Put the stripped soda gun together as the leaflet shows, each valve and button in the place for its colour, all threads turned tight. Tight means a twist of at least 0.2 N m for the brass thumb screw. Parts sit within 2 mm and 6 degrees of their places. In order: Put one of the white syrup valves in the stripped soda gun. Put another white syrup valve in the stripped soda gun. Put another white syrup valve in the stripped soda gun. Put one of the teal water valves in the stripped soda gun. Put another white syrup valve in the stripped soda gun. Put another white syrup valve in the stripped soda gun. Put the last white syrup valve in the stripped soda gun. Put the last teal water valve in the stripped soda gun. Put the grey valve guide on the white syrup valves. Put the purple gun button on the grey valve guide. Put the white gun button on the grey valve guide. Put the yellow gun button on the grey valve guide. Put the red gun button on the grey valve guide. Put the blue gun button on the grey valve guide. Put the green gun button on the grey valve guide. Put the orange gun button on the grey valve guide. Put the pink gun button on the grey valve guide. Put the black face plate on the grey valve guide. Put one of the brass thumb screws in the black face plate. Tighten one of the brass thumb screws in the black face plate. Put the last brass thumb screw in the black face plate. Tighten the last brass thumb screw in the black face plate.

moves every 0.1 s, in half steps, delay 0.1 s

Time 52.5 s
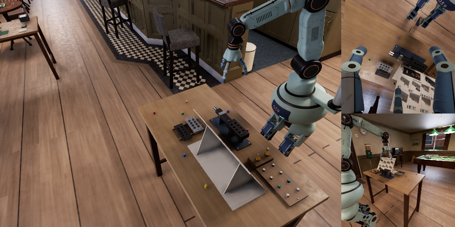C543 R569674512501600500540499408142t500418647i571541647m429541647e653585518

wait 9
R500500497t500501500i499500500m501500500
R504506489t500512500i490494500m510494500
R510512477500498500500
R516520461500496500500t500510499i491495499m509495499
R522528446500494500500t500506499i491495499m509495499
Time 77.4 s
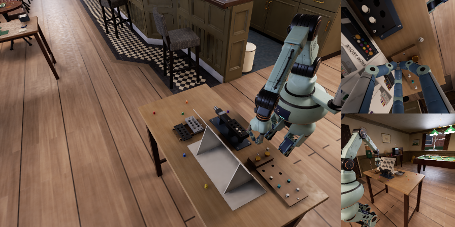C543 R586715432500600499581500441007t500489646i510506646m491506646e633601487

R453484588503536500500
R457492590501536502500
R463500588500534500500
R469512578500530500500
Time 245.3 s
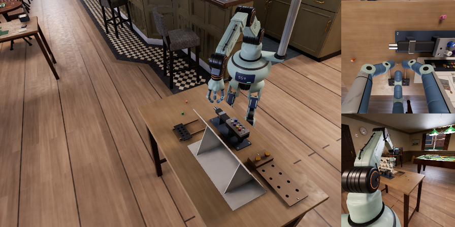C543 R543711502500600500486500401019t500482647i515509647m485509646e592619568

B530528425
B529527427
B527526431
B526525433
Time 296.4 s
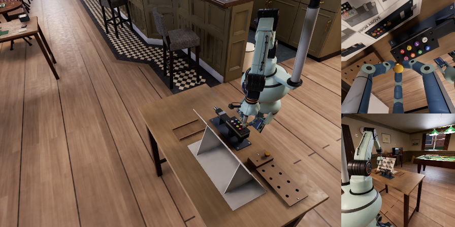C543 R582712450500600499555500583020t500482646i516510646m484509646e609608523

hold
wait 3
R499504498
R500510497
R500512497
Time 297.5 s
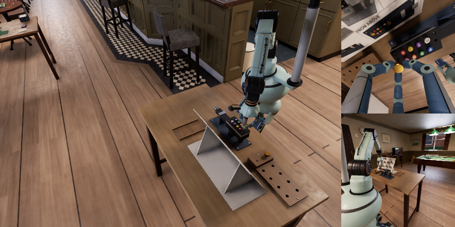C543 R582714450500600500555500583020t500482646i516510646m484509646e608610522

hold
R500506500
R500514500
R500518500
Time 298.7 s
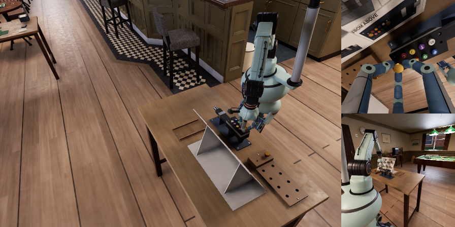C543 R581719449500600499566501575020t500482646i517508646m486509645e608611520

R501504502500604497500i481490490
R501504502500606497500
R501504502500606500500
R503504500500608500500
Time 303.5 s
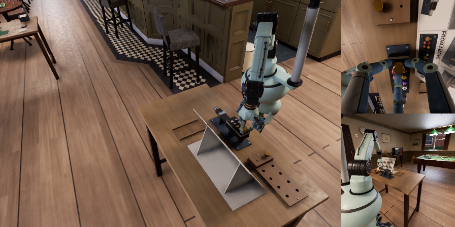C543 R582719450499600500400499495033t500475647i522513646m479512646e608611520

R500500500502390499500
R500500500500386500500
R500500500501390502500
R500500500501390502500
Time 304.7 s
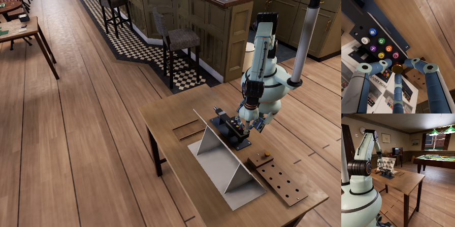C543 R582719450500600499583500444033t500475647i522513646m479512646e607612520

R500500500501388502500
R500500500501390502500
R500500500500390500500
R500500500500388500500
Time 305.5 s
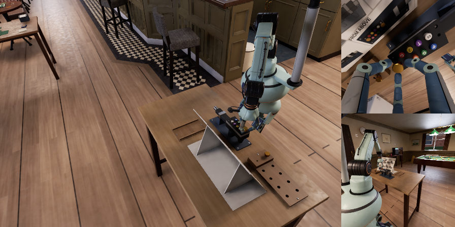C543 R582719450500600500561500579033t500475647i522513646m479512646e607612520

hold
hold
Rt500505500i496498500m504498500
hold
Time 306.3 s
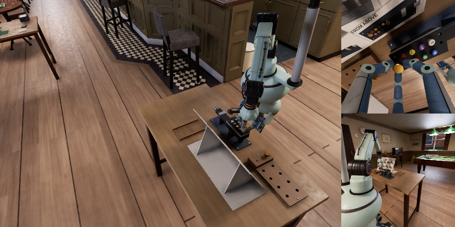C543 R581719450500600500555500583023t500480647i517510647m483510647e607612520

Rt500507497i493496496m506496497
Rt500513494i486492492m513492492
R500500500500508500500t500517492i481489489m518490489
R500500500500544500500t500514494i484490492m515492492
R501500502499584498500t500511495i487492494m511493494
R501500502499602498500t500511495i486492493m512492493
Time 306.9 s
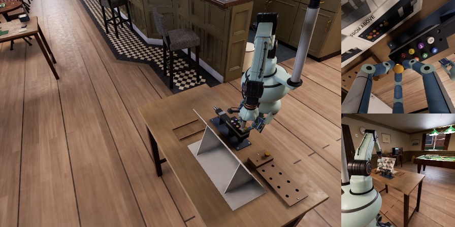C543 R581719449500600500573500569020t500482646i516509646m485509646e607612520

R501500502500604500500t500513494i484491492m514491492
R500500500500604500500t500515493i483490491m516490491
R500500500499606498500i482489490m517490490
R501498502499606498500
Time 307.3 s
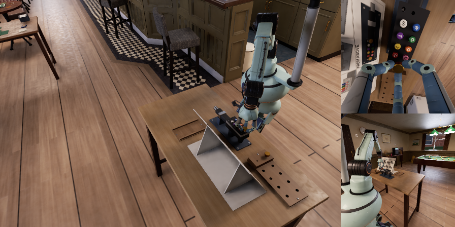C543 R581719450500600500600500498020t500482646i516509646m485509646e607612520

R501498502500606500500
R500500500500606500500
R502498499499606498500
R501498502499606498500
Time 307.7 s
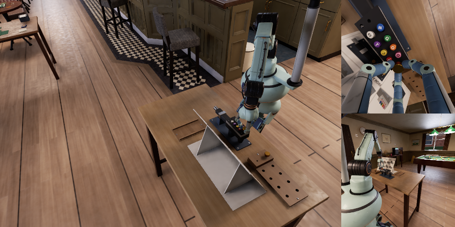C543 R581719450500600500568500427020t500482646i516509646m485509646e607612520

R500500500499604498500
R502498499500608500500
R502498499500606500500
R502500499499606498500
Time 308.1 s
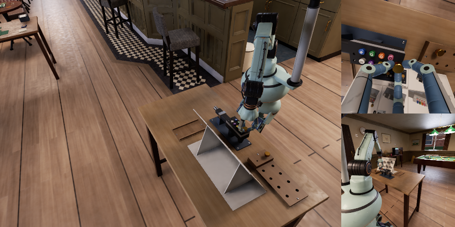C543 R581719450500600500496500400020t500482646i516509646m484509646e607612520

R502498499497606500500
R502498499498606501500
R502498499500608500500
R502498499499608498500
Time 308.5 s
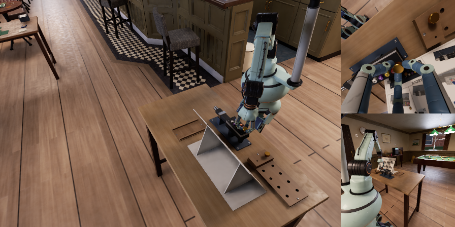C543 R581719450500600500426500433020t500482646i516509646m484509646e607612520

R500498500499604498500
R500498500500604500500
R502498499500604500500
R502498499498606501500
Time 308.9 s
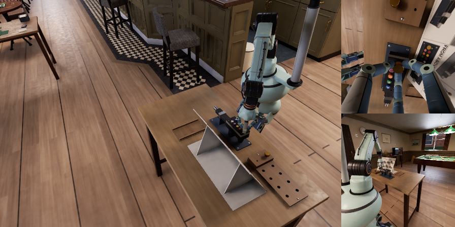C543 R581719450500600500400500505020t500482646i516509646m485509646e607612520

R500498500498606501500
R500498500500606500500
R500498500500608500500
R500498500500606500500
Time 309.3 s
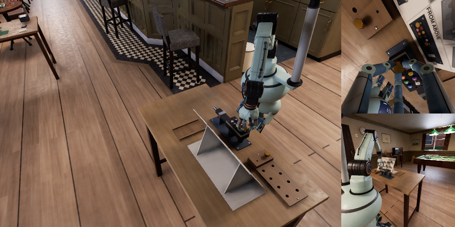C543 R581719450500600500434500575020t500483646i516510646m485509646e607612520

R500498500499598498500
R500498500500562500500
R500498500500522500500
hold
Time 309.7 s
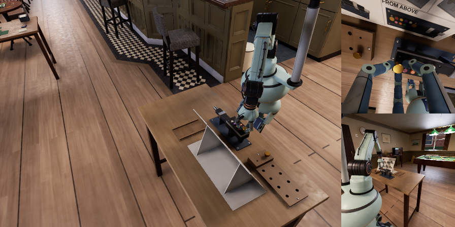C543 R581719450500600500485500599020t500483646i516510646m485509646e607612520

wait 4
R501496502
hold
hold
Rt500508496i491494495m509494495
Rt500500499i499500500m501500500
Rt500498500i502501500m498501500
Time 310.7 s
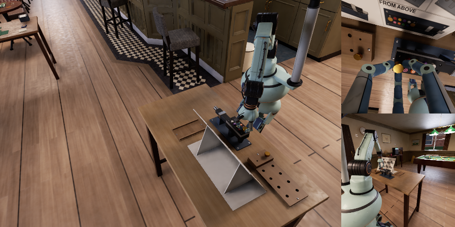C543 R581719450500600500485500599022t500481647i517510647m484509646e607612520

R500498500t500496500i503502500m496502500
Rt500495500i504503500m495503500
Rt500495500i504502500
Rt500498500i502501500
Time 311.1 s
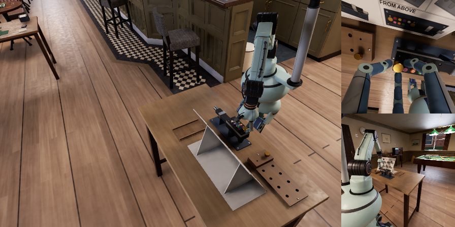C543 R581719450500600500485500599032t500476647i521512647m480512646e607612520

hold
R500500500500476500500
R500500500501432502500
R500500500501400502500
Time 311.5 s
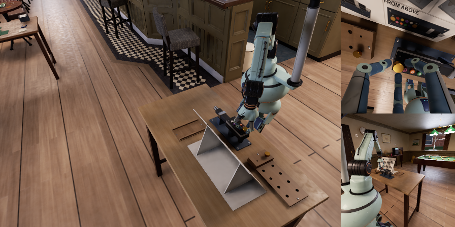C543 R581719450500600500462500593034t500475647i522513647m479513647e607612520

R500500500500390500500
R500500500500390500500
R500500500500390500500
R500500500500390500500
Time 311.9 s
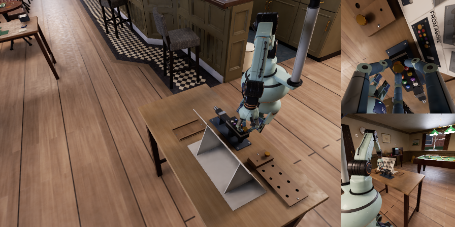C543 R581719450500600500407500536034t500475647i522513647m479513647e608612520

R500500500500388500500
R500500500501388502500
R500500500501390502500
R500500500500390500500
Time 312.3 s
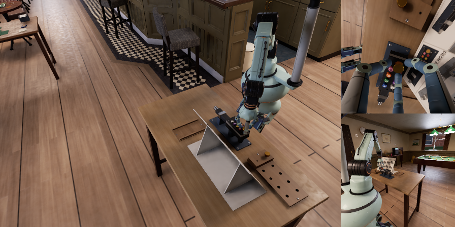C543 R581719450500600500411500455034t500475647i522513647m479513647e608611520

R500500500500388500500
R500500500501388502500
R500500500501390502500
R500500500503390500500
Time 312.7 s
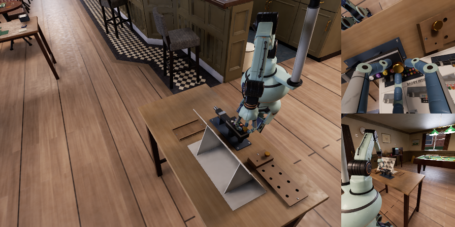C543 R581719450500600500474499404034t500475647i522513647m479513647e608611521

R500500500502390499500
R500500500500390500500
R500500500501390502500
R500500500501388502500
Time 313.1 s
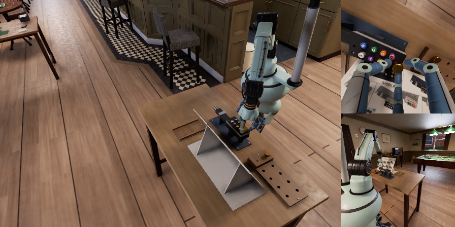C543 R581719450500600500553500415034t500475647i522513647m479513647e608611520

R500500500500388500500
R500500500500388500500
R500500500501390502500
R500500500501390502500
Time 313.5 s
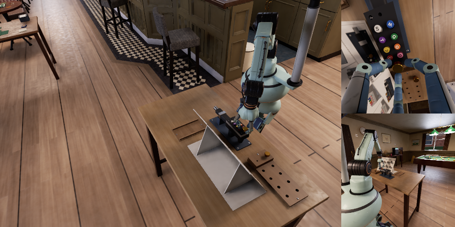C543 R581719450500600500599500483034t500475647i522513647m479513647e608612520

R500500500500388500500
R500500500500388500500
R500500500501390502500
R500500500501406502500
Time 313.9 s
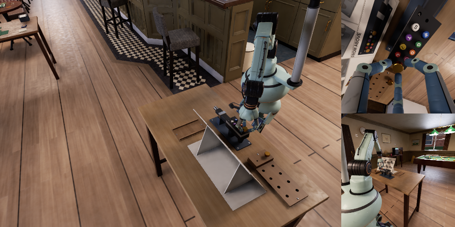C543 R581719450500600500579500562034t500475647i522513647m479513647e608612520

R500500500500436500500
R500500500500464500500
hold
hold
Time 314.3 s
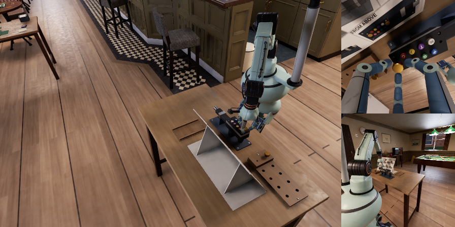C543 R581719450500600500555500583034t500475647i522513647m479513647e608612520

hold
hold
hold
R500502500
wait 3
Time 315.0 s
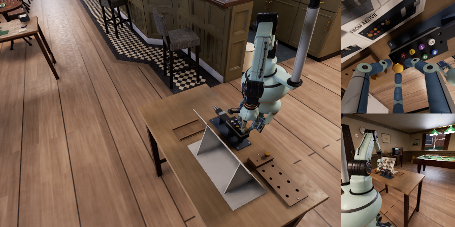C543 R581719450500600500556500583034t500475647i522513647m479513647e608612520

Rt500505500i495497500m504497500
hold
Rt500505500i495497500m504497500
Rt500505500i495497500m504498500
Rt500500499i499500500m504498500
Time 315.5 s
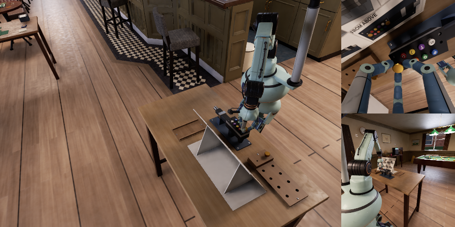C543 R581719450500600500556500583023t500480647i517510648m483509647e607612520

Rt500500499m502499500
Rt500507497i491495495m507496496
Rt500513495i485491492m512493493
R500500500500522500500t500513495i485491492m513493493
R500500500499564498500
R500500500499596498500
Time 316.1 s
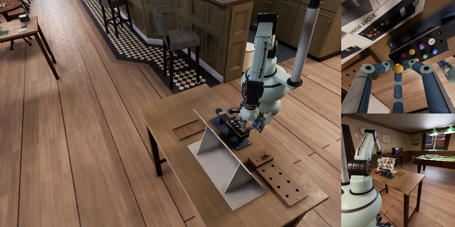C543 R581719450500600500566500576020t500482646i516510647m485509646e607612520

R500500500500606500500i485490492m513492493
R500500500500606500500t500513494i483489490m515491491
R501500502500606500500t500515493i481488489m516489490
R501500502499606498500t500516493i480488489m517489490
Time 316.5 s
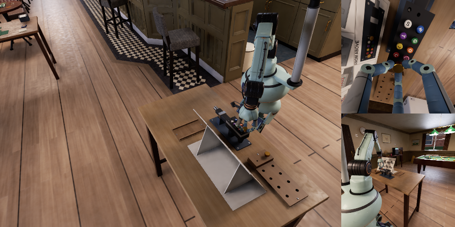C543 R581719449500600500600500508020t500482646i516509646m485509646e607612520

R501500502499608498500
R501498502500606500500i481488489
R501500502500606500500
R501500502499608498500
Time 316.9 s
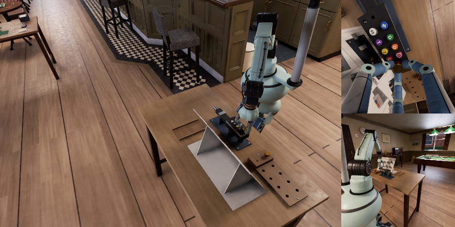C543 R581719450499600500575500434020t500482647i515510646m485508646e608612520

R501500502499606498500
R501500502499606498500
R501500502499606498500
R503500500500606500500
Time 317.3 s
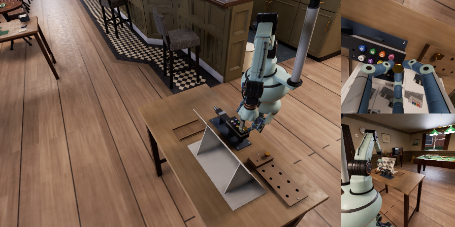C543 R581719450500600500506500400020t500482646i515510647m485509646e607612520

R503500500500606500500
R502500499499604498500t500515493i482486489m518489489
R502498499499606498500
R503498500500604500500
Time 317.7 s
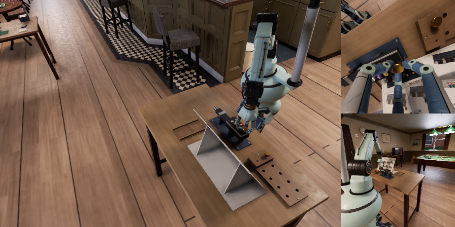C543 R581719450500600500433500426020t500482646i515510647m485509646e607612520

R502500499500604500500
R502500499497608500500
R502498499497608500500
R502498499500606500500
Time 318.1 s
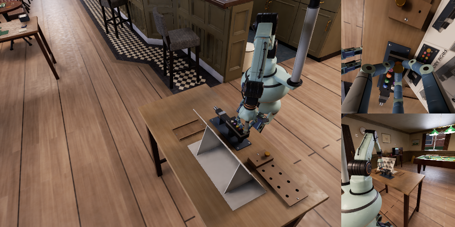C543 R581719450500600500400500496020t500482646i516510647m485509646e607612520

R502500499500604500500
R502498499500606500500
R500498500500606500500
R500500500500606500500
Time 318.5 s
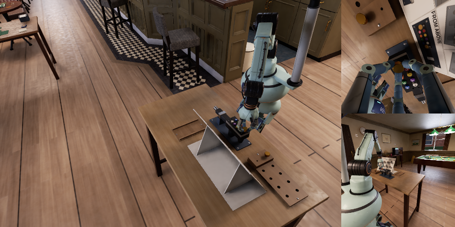C543 R581719450500600500427500568020t500482646i516510647m485509646e607612520

R500498500498606501500
R500498500498582501500
R500498500500542500500
Rt500513494i483488490m514490491
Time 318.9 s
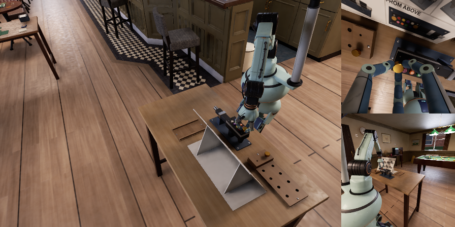C543 R581719450500600500483500599020t500482647i516509647m485509646e607612520

Rt500511495i486490492m511491493
hold
hold
hold
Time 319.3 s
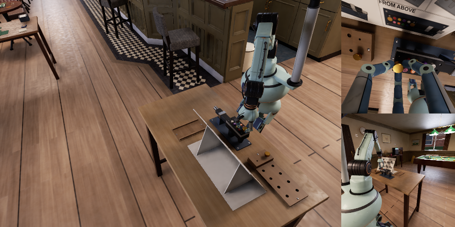C543 R581719450500600500485500599021t500481647i517510647m485509646e607612520

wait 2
Rt500506498i493495497m506496497
Rt500501500i499500500m501500500
Rt500498500i502501500m498501500
Rt500496500i503502500m497502500
Rt500494499i505503499m495503499
Ri504502499m495502500
R500500500
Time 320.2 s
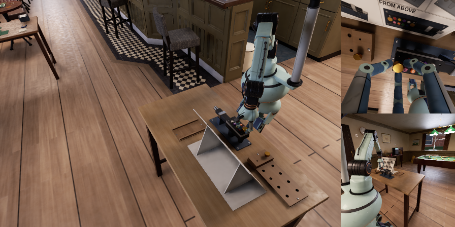C543 R581719450500600500485500599031t500476647i520512647m481511646e607612520

Rt500500501i501500500
R500500500500474500500t500501500
R500500500500430500500
R500500500500400500500
